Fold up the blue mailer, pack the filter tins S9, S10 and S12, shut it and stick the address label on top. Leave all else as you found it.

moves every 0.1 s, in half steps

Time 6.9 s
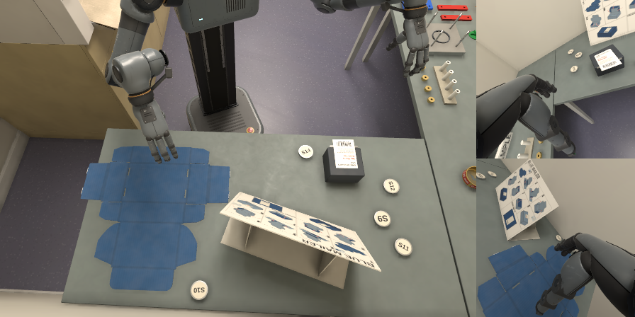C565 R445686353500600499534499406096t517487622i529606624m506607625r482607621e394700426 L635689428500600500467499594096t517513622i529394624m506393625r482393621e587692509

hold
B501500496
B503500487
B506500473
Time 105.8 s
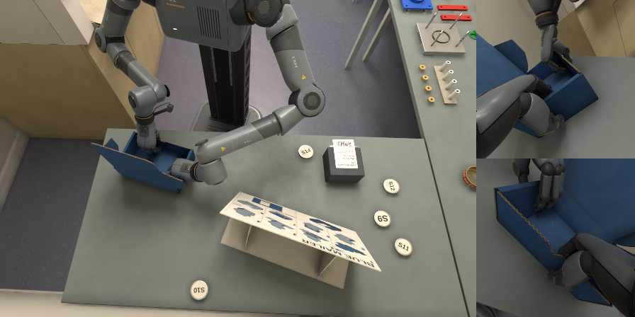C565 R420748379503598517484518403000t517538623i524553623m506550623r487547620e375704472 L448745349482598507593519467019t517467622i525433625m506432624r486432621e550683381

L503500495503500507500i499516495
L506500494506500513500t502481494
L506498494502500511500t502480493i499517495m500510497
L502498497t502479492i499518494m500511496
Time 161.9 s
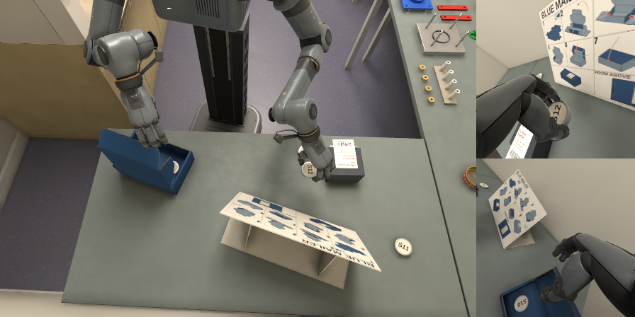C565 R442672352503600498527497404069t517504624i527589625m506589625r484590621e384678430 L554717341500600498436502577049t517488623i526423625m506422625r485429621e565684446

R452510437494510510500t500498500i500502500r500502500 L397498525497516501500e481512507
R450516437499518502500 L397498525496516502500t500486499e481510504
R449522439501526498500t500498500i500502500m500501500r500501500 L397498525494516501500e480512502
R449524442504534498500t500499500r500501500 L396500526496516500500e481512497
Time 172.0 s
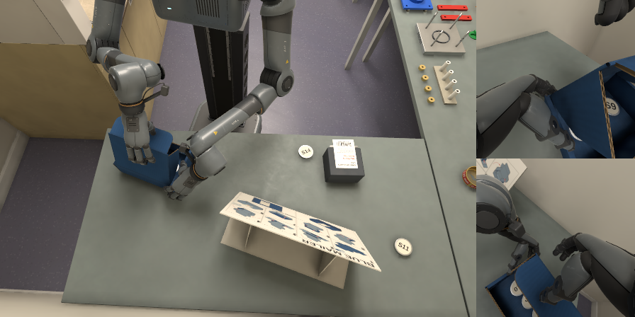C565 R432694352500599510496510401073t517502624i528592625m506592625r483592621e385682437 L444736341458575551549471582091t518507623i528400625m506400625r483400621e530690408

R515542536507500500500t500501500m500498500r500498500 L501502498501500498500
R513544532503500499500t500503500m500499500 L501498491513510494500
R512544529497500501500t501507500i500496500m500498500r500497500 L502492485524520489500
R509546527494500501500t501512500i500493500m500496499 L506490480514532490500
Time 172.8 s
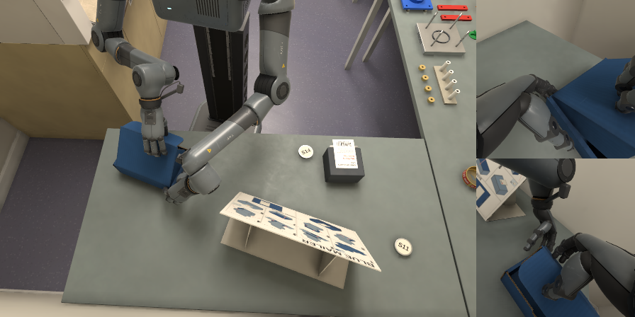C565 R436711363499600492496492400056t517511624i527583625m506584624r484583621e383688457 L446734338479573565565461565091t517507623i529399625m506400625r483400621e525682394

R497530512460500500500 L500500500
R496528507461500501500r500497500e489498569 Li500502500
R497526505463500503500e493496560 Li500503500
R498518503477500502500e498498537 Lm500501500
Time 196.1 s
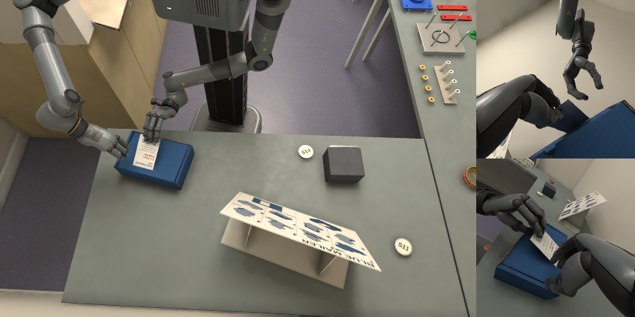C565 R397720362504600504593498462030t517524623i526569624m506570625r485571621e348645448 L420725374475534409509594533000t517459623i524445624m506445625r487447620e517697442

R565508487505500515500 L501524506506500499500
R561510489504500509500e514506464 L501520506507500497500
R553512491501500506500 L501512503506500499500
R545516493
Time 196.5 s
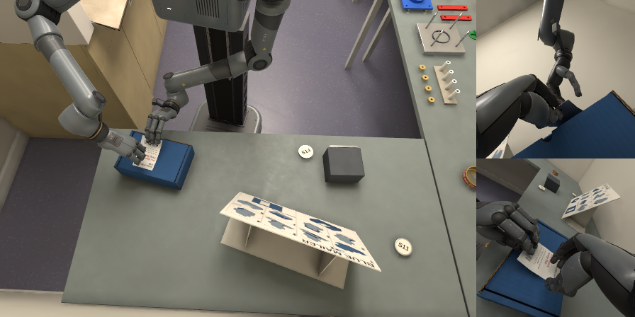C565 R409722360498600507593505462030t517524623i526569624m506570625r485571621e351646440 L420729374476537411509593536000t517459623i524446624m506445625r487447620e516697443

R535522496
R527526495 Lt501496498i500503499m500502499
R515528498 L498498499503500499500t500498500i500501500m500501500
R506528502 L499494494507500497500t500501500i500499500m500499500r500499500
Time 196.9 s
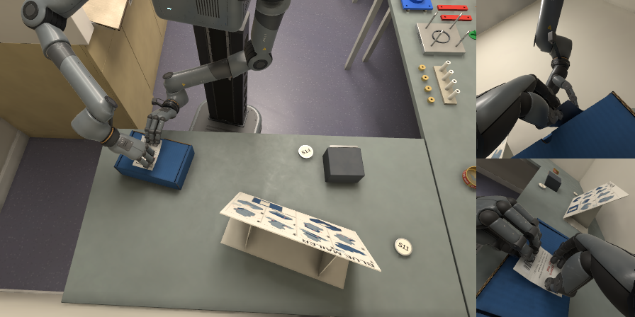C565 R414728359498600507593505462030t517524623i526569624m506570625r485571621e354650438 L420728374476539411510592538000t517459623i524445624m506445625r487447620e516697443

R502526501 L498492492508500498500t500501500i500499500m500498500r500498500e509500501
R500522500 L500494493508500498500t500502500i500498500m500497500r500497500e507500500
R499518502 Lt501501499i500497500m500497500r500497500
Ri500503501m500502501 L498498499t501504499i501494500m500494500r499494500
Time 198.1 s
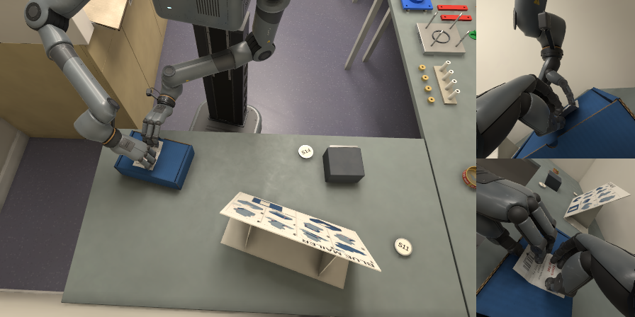C565 R415730359498600505593503462028t517524623i526569624m506568624r485571621e355652438 L420728373482572432518570569017t517471623i525437624m506437625r486437621e518696453

Ri500505502m500506504 L504498517530502493500t499498500
L507496530511502498500
Rm500507503 L506498525
Rm500507503 L501500513
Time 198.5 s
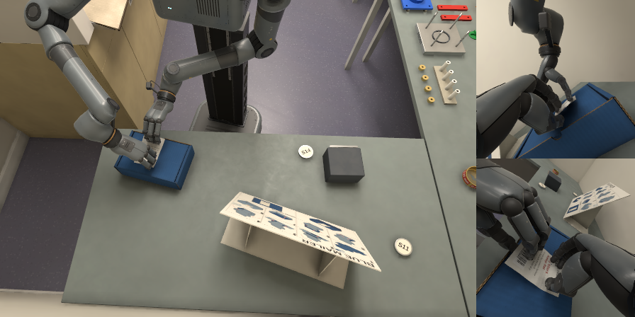C565 R415730359499600505593503462030t516524623i526572626m506569624r485571621e355652438 L421728377483578439520563575014t516468623i525437624m506437625r486437621e520695456

Ri500502500m500508503
hold
Ri500500499
hold
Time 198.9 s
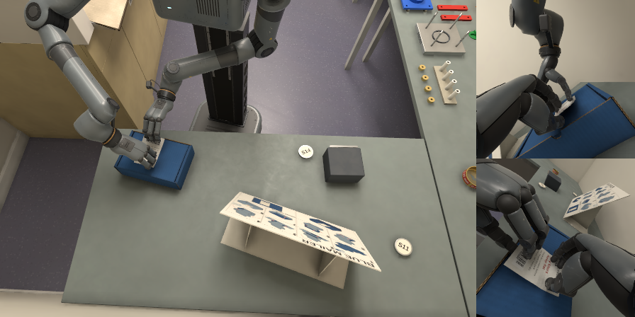C565 R415730359499600505593503462031t516524623i526573625m506569624r485571621e355652438 L421728378483578439520563575016t516469623i525437624m506437625r486437621e520695456

Ri500499499m500508503 L498504496
hold
Ri500498500 L499502494
hold
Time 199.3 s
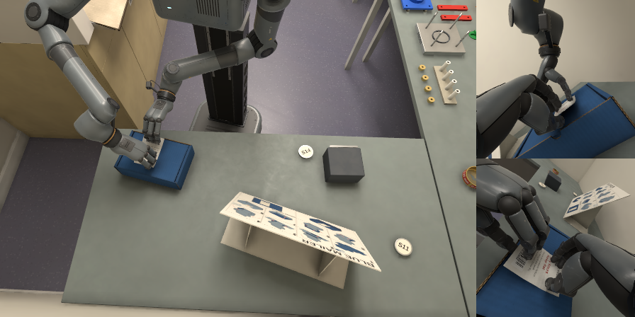C565 R415730359499600505593503462030t516524623i526571625m506569624r485571621e355652438 L421728377483578439520563575016t516469623i525437624m506437625r486437621e520695456

Rm500509504
Ri500499500
R496520502 L498502496508500498500e501502487
R496522502i500499500 L497504493523498493500e501506468
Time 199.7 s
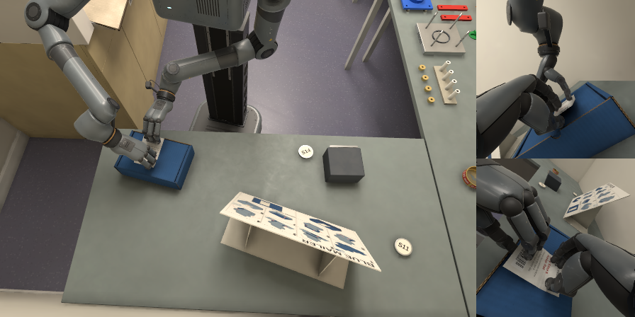C565 R415730359499600504593503462030t516524623i526571625m506569624r485571621e355652438 L421728377484580443521559578016t516469623i525437624m506437625r486437621e520695455

R496526502i500499500 L499504490535500489500e497508456
R496530502i500499500m500510505 L498502489540500490500e489504465
Rm500511505 L498502496531500491500
R492530505 L501502510
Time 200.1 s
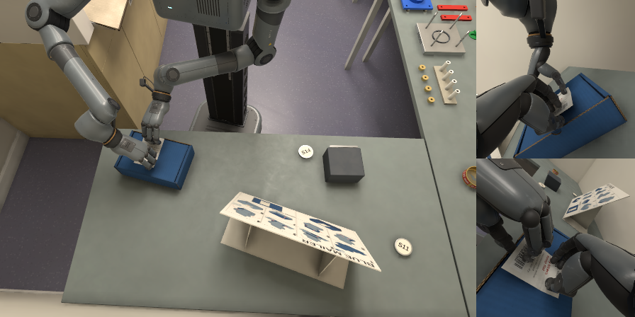C565 R416730358499600504593502462028t516524623i526569624m506567623r485571621e355652438 L421729378490592463524538589016t516469623i525437624m506437625r486437621e519696448

Rm500513505 L503502514
Rt501500500m500514505 L501502506
hold
Ri500501501m500515506
hold
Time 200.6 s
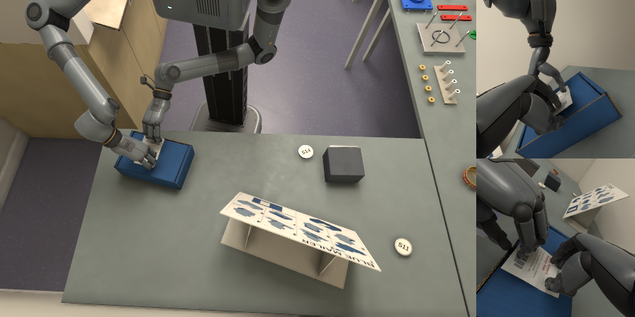C565 R415730359499600504593502462028t517524623i526569624m506568624r485571621e355652438 L422729380490592463524538589016t516469623i525437624m506437625r486437621e519696449

Rm500516506
Ri500501500
Rm500517505
Ri500501500
hold
Ri500501500m500518505
Ri500501500
L499504494t501504500i500497500m500497499r500497500
Rm500518506 L498510496t501509500i501491500m500491499r499491500
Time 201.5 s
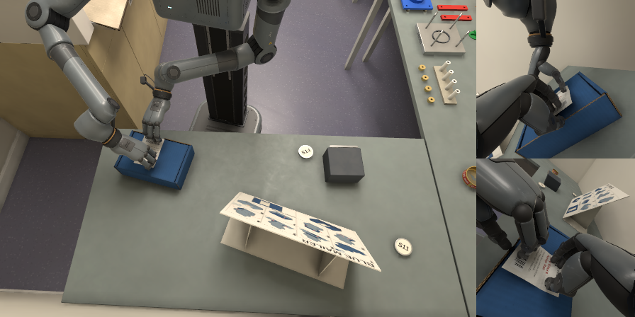C565 R415730359499600503593502462029t517524623i526570625m506569624r485571621e355652438 L422729380490592463524538589017t516470623i525437624m506436625r486436621e519696449

Rm500519506 L497518498t500511500i501489500m500490500r499491500
L496522500500500500500r499493500
L498524499497500501500
L499524497494500501500
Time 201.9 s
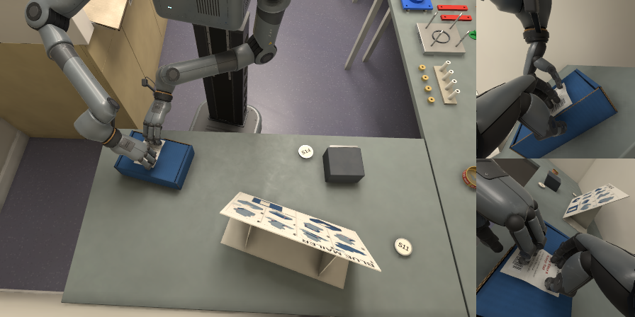C565 R415730359499600503593502462029t517524623i526570625m506569624r485571621e355652438 L421734381490592461524540589038t516480623i526426624m506426625r485426621e519696449

Rm500520506 L499522497492500502500
L503518507489500502500
R497528505 L505520515485500505500
R497510508 L504526512477500507500
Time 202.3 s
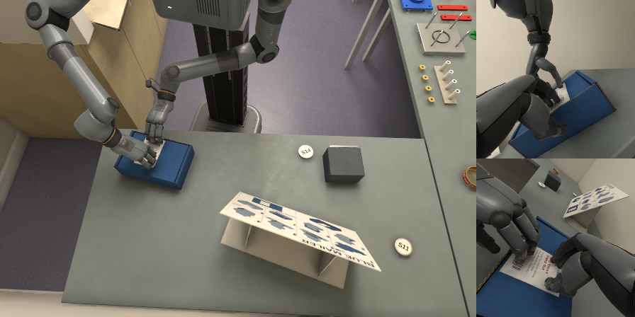C565 R415730359499600503593503462030t517524623i526571625m506570624r485571621e355652438 L422735382486586451522551583041t516481623i526425624m506422625r485426621e522696450

R498492515508498503500 L504530509474500507500i500502500
R509492534i500499500 L502524504483500504500m500506499
R514500549t499500500m500511502 Lm500508499
R511512542m500503500 Li500503500m500509499
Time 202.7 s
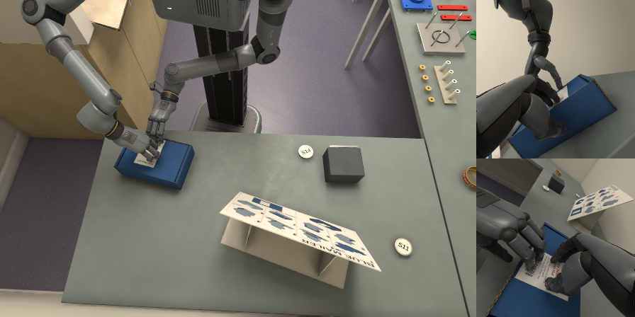C565 R417728366498600506593504463039t517524623i526570625m506589630r485571621e352650442 L422737383484579440520562576042t516481623i526424624m506420625r485426621e523696450

R503520521m500500499 Li500504501m500510499
R496520495m500496499 Lm500511498
R488518474m500494500 Li500505500m500512498
R481516459m500491500 Lm500513497
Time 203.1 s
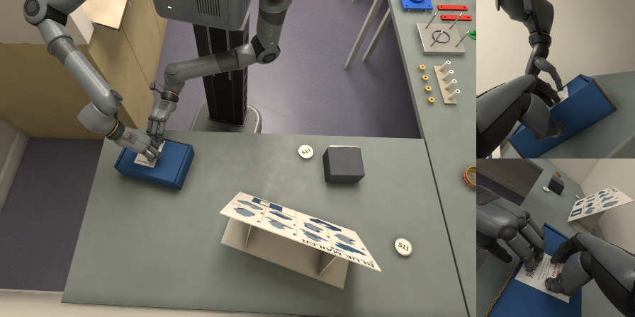C565 R417729365499600505593503463037t516524623i526570625m506586628r485571621e353651442 L422737383484579440520562576042t516481623i526424626m506421626r485426621e523696450

R480514457m500490500 Lm500514497
R483514470m500489499 Li500505499m500514497
Rm500490499 Lm500515497
Rm500491498 Li500505499
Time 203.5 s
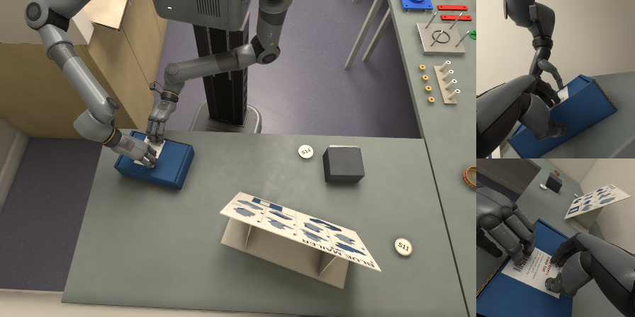C565 R415729359499600505593503464031t516524623i526570625m506573626r485571621e355652438 L422737383484578440520562576040t516481623i526426625m506423625r485426621e523696450

Rm500492498 Lm500515496
Rm500494499 Lm500515496
R493504500t500497500i500503500m500500499r500503500 L502514504t500503500i500500499m500512496r500496500
R482480503t500491500i501509500m500507500r499508500 L503490507t500509501i501493500m500505498r499491500
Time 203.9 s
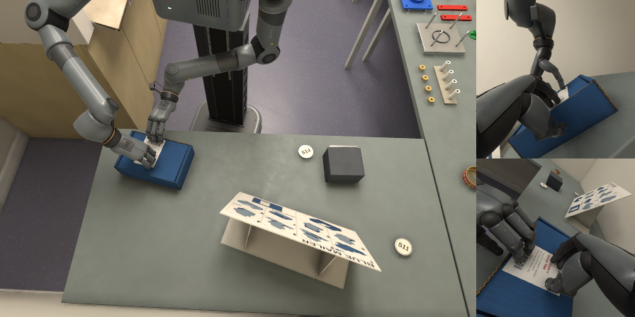C565 R414729360498600506593504463031t516522623i526571625m506568624r485572621e355652438 L422736383484579441520562576040t516482623i526426624m506425624r485424621e523696450

R467452503t500486500i501514500m500513501r499512500 L505460510t500514500i501485500m500500499r499487500
R452434505499500497500t500483500i502516500m500517501r499513500e473454521 L505432508t501515500i502482500m500487501r499486500
R439430506496500495500i501512500m500516500r499512500 L506422502i501488500m500483502r499490500
R427436506495500492500 L520422487499500502500m500485501
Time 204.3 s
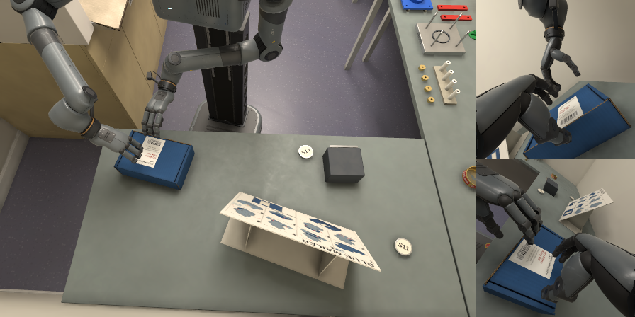C565 R403715361500600504593501463066t516505624i527589625m506587624r484588621e349644443 L424722384484580442521560577070t517498624i528408625m506414625r483409621e525696453

R419446505495498490500i500502500m500505500 L533424474t500502500m500491500
R412456504492498486500 L543434461497500501500m500495500
R409466506490498482500 L552444452m500498500
R404476506488498481500 L559454448497502501500e550498466
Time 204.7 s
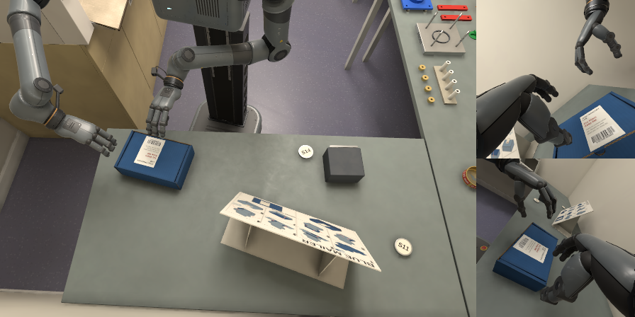C565 R383706362512599497593488465070t516504623i527590625m506590625r484590621e346638452 L434708375483579441520562576075t517499624i528408625m506408625r483408621e532696452

R410486504488498481500 L562460442494502501500e556494460
R444496502491498487500 L563468438
R481500500 L564478436497500501500
L565484435494500501500
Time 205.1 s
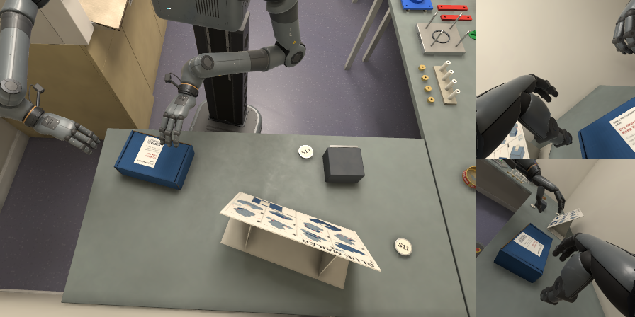C565 R373705362520598492592479467070t516504623i527590625m506590625r484590621e345639455 L448701361482577438521564574075t517499624i528408625m506408625r483408621e544694444

R503500499502500501500 L563488438
L538492462497500501500
L512498489
hold
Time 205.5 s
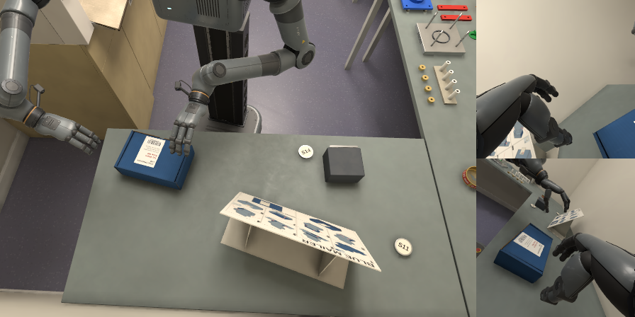C565 R374705362519598493592479467070t516504623i527590625m506590625r484590621e345639455 L455700354482575437521566572075t517499624i528408625m506408625r483408621e551691440

hold
hold
hold
hold
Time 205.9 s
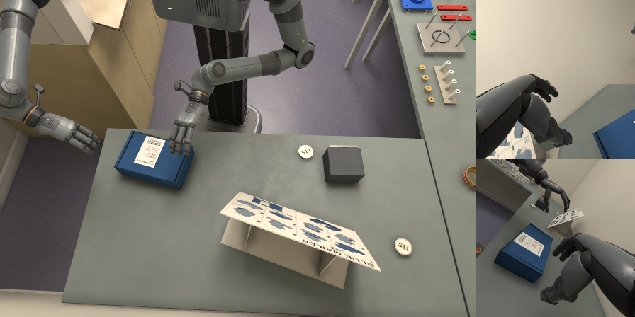C565 R374705362519598493592479467070t516504623i527590625m506590625r484590621e345639455 L455700354482575437521566572075t517499624i528408625m506408625r483408621e551691440

R502500501 L502500504
hold
hold
hold
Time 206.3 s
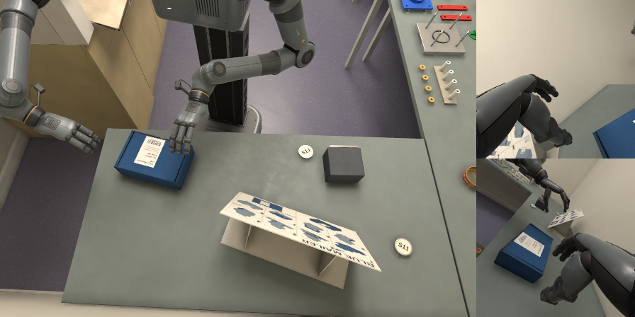C565 R374705362519598493592479467070t516504623i527590625m506590625r484590621e345639455 L455700355482575437521566572075t517499624i528408625m506408625r483408621e552691441

hold
hold
hold
hold
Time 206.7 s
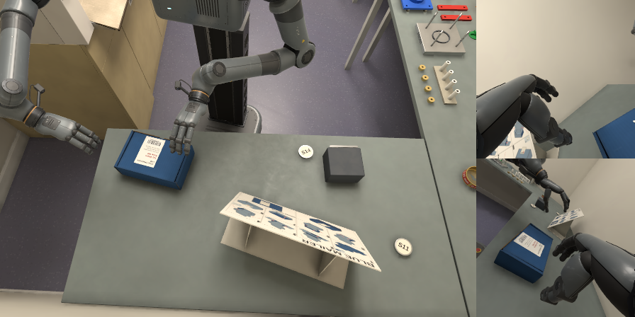C565 R374705362519598493592479467070t516504623i527590625m506590625r484590621e345639455 L455700355482575437521566572075t517499624i528408625m506408625r483408621e552691441

hold
hold
hold
hold
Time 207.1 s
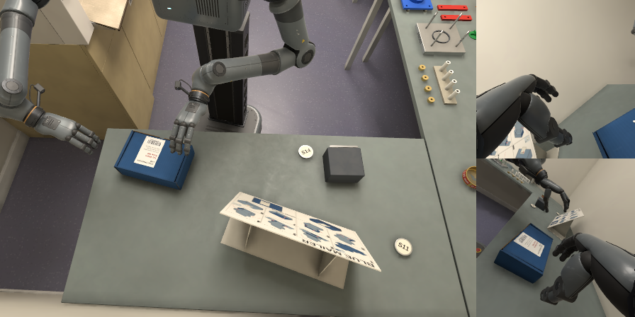C565 R374705362519598493592479467070t516504623i527590625m506590625r484590621e345639455 L455700355482575437521566572075t517499624i528408625m506408625r483408621e552691441

done
